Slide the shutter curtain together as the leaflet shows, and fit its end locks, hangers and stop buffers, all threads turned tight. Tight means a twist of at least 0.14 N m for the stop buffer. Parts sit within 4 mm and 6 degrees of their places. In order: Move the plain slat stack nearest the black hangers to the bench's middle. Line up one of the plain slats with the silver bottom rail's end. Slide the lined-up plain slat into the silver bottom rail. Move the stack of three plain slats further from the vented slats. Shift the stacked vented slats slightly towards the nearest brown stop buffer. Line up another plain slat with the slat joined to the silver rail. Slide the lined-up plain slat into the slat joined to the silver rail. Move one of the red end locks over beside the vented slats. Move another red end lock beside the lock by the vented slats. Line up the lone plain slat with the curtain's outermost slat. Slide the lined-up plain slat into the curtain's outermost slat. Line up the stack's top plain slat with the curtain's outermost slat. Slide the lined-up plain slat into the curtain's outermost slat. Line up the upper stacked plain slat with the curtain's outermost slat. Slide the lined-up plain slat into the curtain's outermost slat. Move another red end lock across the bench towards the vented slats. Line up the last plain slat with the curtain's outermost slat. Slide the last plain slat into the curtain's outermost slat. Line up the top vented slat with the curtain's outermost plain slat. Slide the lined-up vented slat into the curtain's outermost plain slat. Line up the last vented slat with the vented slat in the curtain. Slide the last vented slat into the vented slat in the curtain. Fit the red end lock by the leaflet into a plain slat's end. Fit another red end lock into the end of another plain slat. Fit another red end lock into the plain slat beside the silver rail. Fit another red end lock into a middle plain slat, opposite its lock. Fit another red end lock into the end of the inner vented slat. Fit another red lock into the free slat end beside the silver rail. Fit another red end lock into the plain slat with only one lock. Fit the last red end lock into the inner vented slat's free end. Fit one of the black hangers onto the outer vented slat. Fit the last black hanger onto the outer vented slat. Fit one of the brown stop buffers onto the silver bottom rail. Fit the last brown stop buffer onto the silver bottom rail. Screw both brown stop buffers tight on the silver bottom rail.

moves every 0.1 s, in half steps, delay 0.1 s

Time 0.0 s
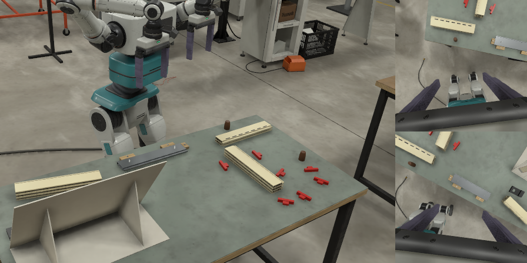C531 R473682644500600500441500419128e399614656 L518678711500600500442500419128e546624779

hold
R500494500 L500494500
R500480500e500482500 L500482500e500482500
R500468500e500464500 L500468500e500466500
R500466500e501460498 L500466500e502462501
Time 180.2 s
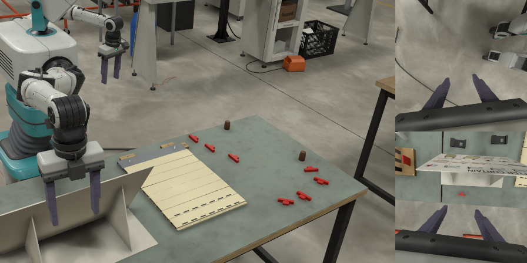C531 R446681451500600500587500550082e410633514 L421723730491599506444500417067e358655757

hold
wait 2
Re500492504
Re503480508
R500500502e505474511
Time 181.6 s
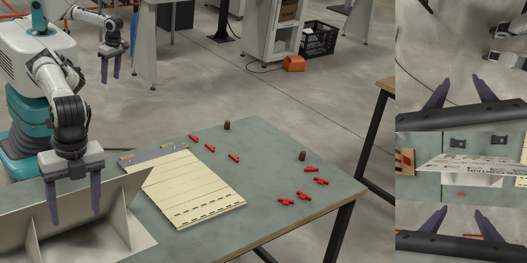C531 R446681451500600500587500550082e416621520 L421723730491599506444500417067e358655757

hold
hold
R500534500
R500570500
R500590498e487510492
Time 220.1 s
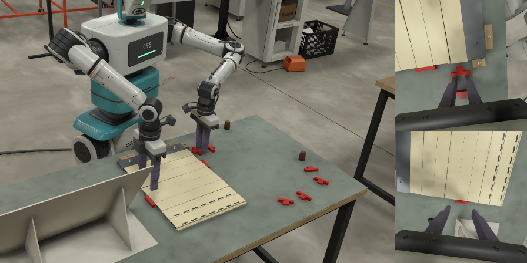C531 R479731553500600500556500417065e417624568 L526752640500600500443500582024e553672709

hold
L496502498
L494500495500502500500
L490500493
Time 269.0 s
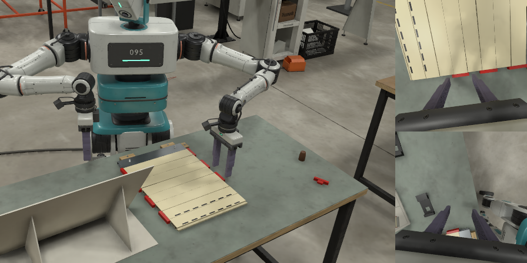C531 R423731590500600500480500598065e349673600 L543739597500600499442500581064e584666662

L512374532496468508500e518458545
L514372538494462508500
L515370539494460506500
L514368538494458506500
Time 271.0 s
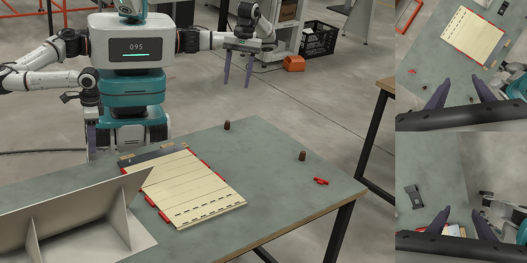C531 R425731607500600500472500596065e351673612 L550675641496599484402499522064e583651707

B439498533
B435498535
B433498536
B433498536
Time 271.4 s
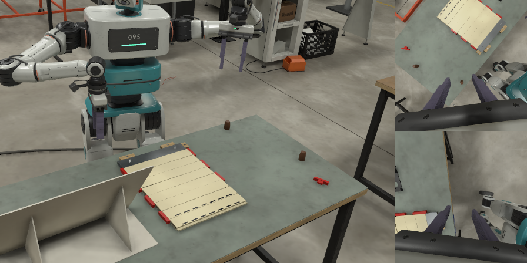C531 R426731632500600500462500593065e352673629 L547675679497599483401499512064e572651748

B436497535
B439498533
B444498530
L500500500 B450499527
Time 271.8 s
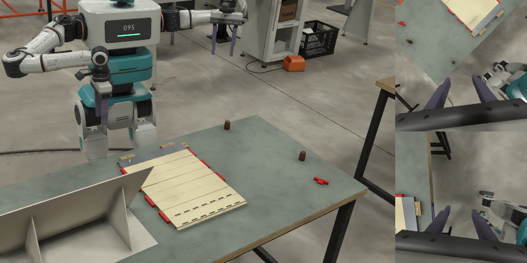C531 R424730656500600500453500588065e351673645 L540675715499598483400499502064e558651786

B457499523
B466499518
R500502498 L500500496 B476500513
B487500507
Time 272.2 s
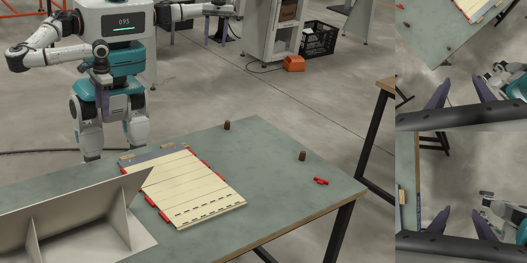C531 R422730670500600500448500585065e349673655 L534674736500598482400500496064e548651807

B498500504
B509500510
B520501522
L504502500500500500500 B531501535
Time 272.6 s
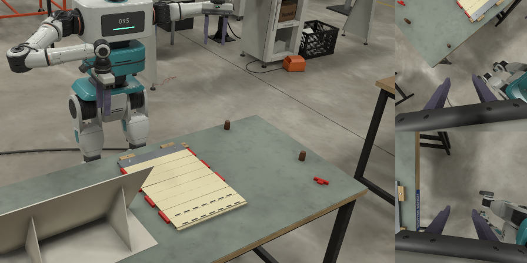C531 R425731669500600500446500584065e351673653 L535674737501598483400500493064e548651809

B541502547
B549502557
L502502500 B556503565
R504500501 B561504570
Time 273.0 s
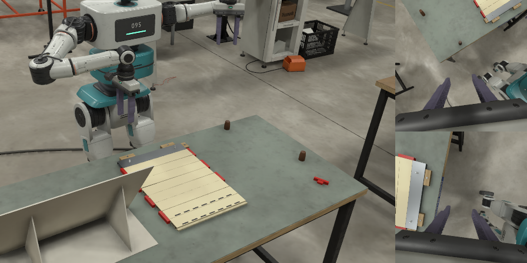C531 R457731655500600500432500573065e389673625 L553674742504598483403500476064e553651815

B564505573
B565505575
B563504573
B560504569
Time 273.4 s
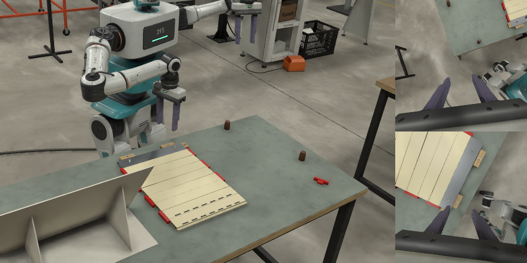C531 R501731645500600500417500556065e441673601 L575675752508598484411500455064e557651823

B554503563
B547503555
B538502544
R497498501 B528501532
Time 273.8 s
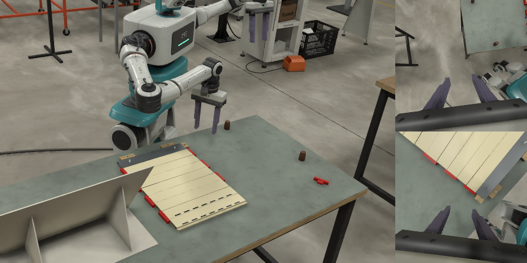C531 R534731645499600500409499541065e482673591 L589675762510598486420500440064e560651830

L498498499 B517500520
R496498499
R496500499 B501500495
B501500484
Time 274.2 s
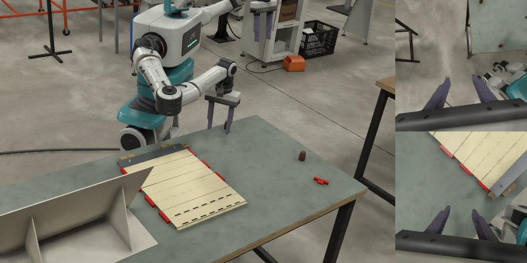C531 R540730645500600500408500539065e490673590 L592675764511598486422500438064e561651830

L501500498 B503500475
L504502495 B504500466
R500500497 B506500457
B507499448
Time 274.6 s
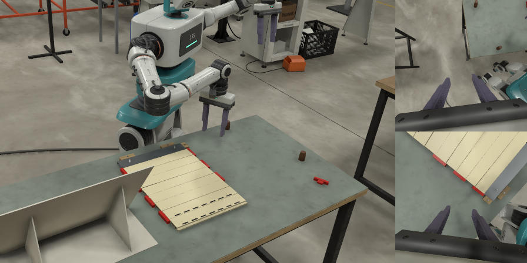C531 R533731638500600500412500548065e478673588 L597675751509598485416500446064e573651820

R498500499 B507499441
B507500435
B508500430
L500500500 B508499426
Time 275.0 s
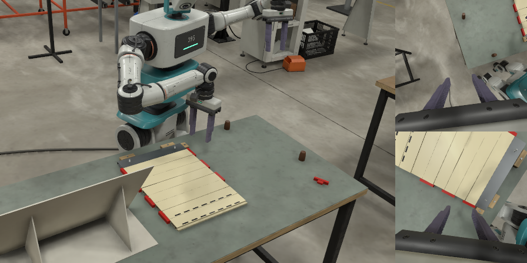C531 R518730627500600500423500564065e454673589 L603675725506598484407500463064e593651798

B509499422
B509500420
B509500420
L500500500 B509499421
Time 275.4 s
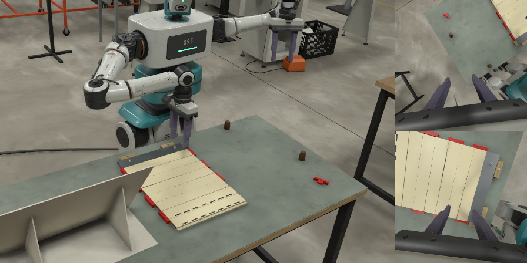C531 R497731617500600500441500580065e426673596 L603675692502599483401500487064e611651765

B509499423
B508499426
B507499431
B507500437
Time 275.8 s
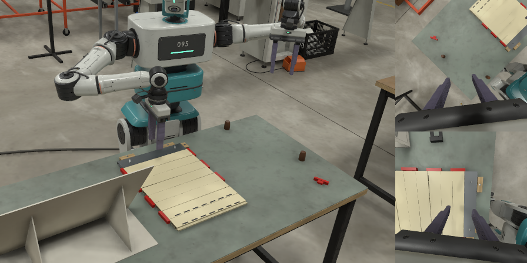C531 R476731613500600500460500592065e402673608 L596675662498599483400500510064e620651731

B506500443
L502500502 B506500450
B505500459
B504500468
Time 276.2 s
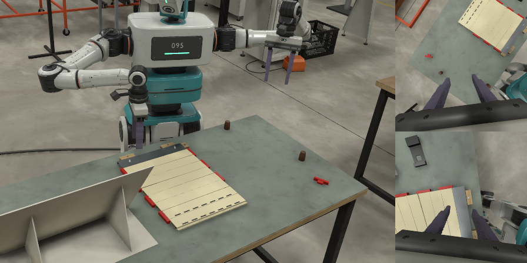C531 R461731613500600500475500597065e387673620 L588675643495599483403500525064e622651708

R502500499 B502500477
B501500487
L501500502
hold
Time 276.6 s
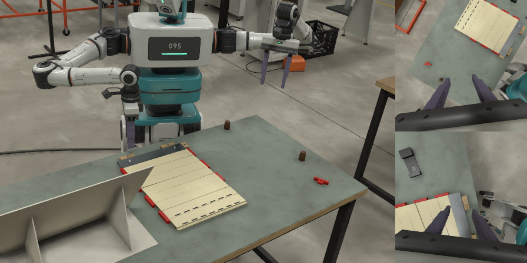C531 R457731613500600500479500598065e383673624 L585675638495599484404500529064e622651701

hold
hold
L500500500
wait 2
L521524485502502499517
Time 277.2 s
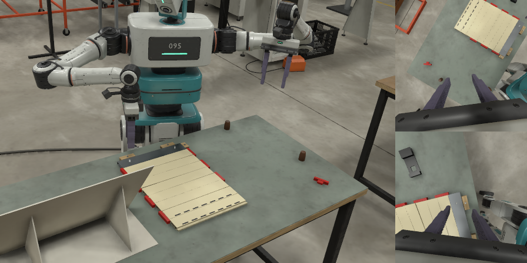C531 R457731613500600500479500598065e384673623 L585675638495598483404500529064e622651701

L543550470504506499500
L558568459506508498500
L567576452506508498500
L570582449505508496500
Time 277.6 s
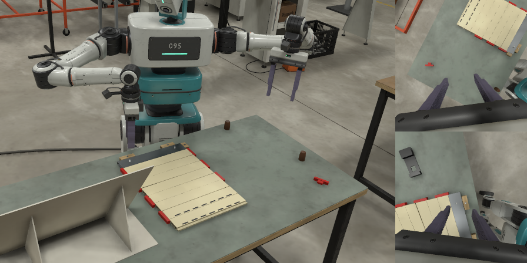C531 R457731613500600500479500598065e384673623 L596688630494599488406499534081e622655701

L570584449505508496500
L572584450505508496500
L572582450503510497500
L572582448503510495500
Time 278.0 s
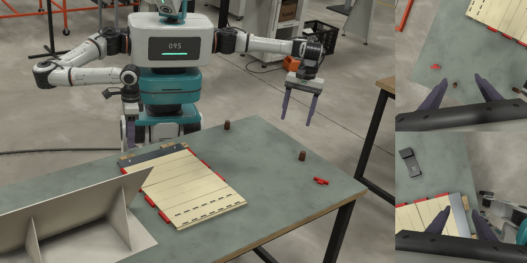C531 R457731613500600500479500598065e384673623 L612706619495600493409498540081e622660696

L571582446505508494500e488514455
L571582446505508494500e483514445
R500500500 L571582446505510494500e477516438
L570582449505510494500
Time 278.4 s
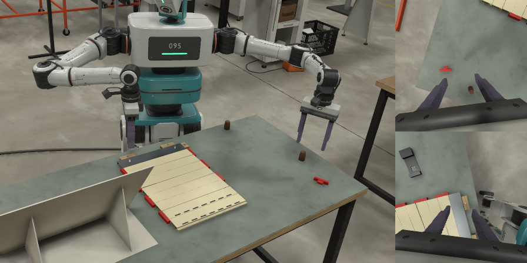C531 R457731613500600500479500598065e384673623 L626722609497600497411499546081e619662687

L567578452503508495500
L547568464501504496500
L528554477501502496500
L513530488499502496500
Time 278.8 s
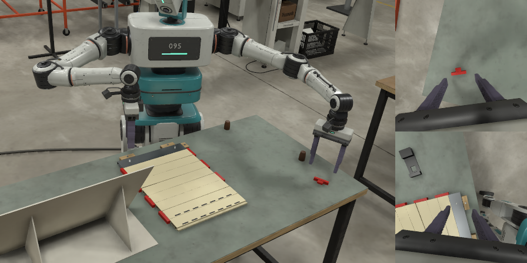C531 R457731613500600500479500598065e384673623 L638738601499600501413499550081e611667671

hold
hold
hold
L501524502500504500500
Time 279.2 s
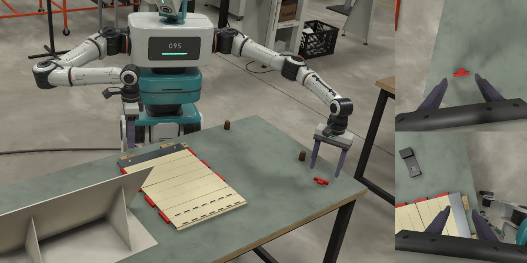C531 R457730613500600500479500598065e384673623 L639741600500600500414500551081e610669669

L501548504500506500500
L501554502
L500546500
L500526500
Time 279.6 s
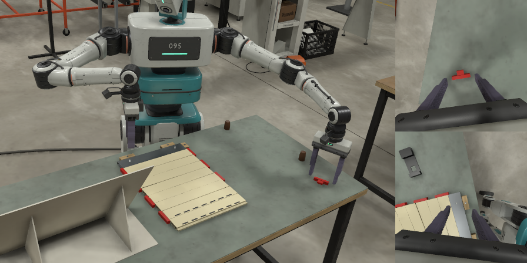C531 R457731613500600500479500598065e384673623 L639751601500600500415500553081e608673668

L500508500
hold
hold
L500500500500500500469
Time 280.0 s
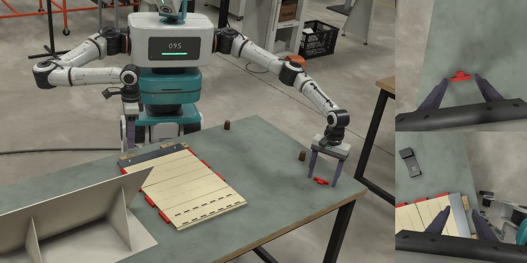C531 R457731613500600500479500598065e384673623 L639752601500600500415500553081e608674668

hold
hold
hold
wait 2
L500494500
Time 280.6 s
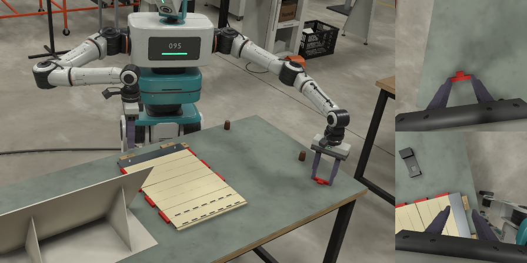C531 R457731613500600500479500598065e384673623 L639752601500600500415500553056e608674668

L497460499500500500494
L488428495500502500500
L452428486500508500500
L411450477500514500500e509476508
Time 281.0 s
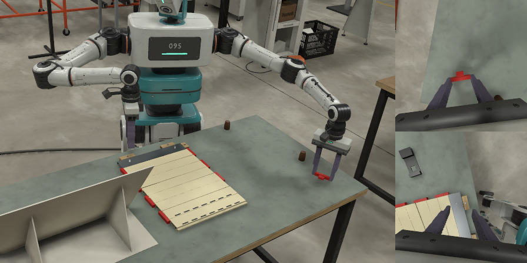C531 R457730613500600500479500598065e384673623 L637742600500600500416500554056e611670671

L384474471503518501500
L373492468501520502500
L368500466501520502500
L368502466501520502500
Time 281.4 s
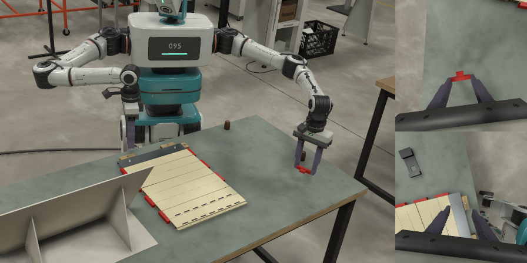C531 R457731613500600500479500598065e384673623 L611737593501600500424501565056e609669668

L367502464501520502500e463502455
L368500466501520502500e457498450
L370498465500520500500e450500448
L372504467500520500500e444504448
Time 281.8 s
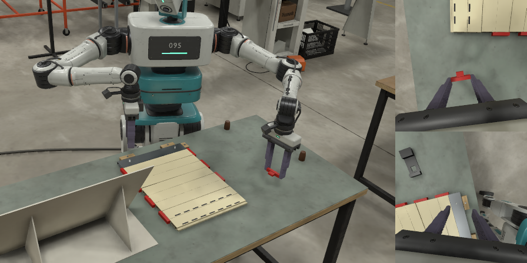C531 R457731614500600500479500598065e384673623 L582737586500600500435500576056e599669657

L392520471499516503500
L419538477499512503500
L455548489
L482550497500502500500
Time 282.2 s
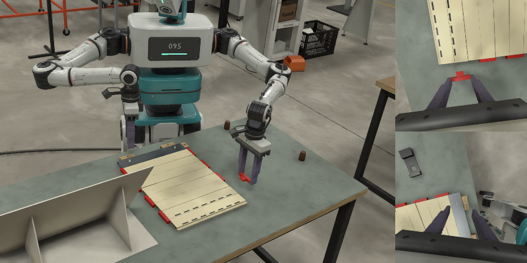C531 R457730613500600500479500598065e384673623 L561743580500600500444500583056e589673649

L497546499
L502542499
L502526499
hold
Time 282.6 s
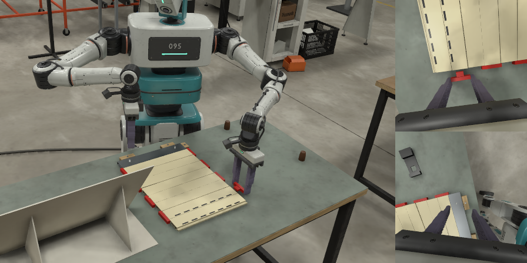C531 R457730613500600500479500598065e384673623 L560752580500600500444499583056e588676649

hold
hold
L497502499500502500500
L494502495500504500500
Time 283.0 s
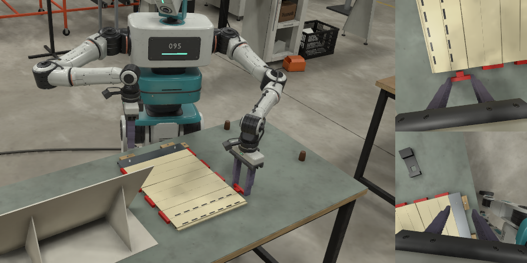C531 R457731614500600500479500598065e384673623 L560752580500600500444500583056e588677649

L490502495
L487502493
L482502489
L479502486
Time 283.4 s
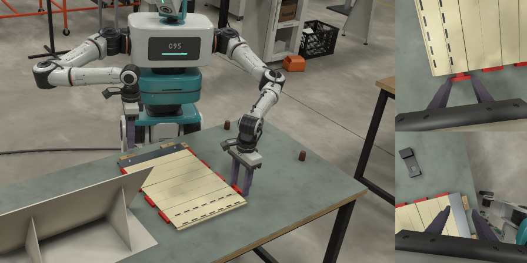C531 R457730614500600500479500598065e384673623 L558752578500600500445500584056e585677648

hold
L495502497
hold
hold
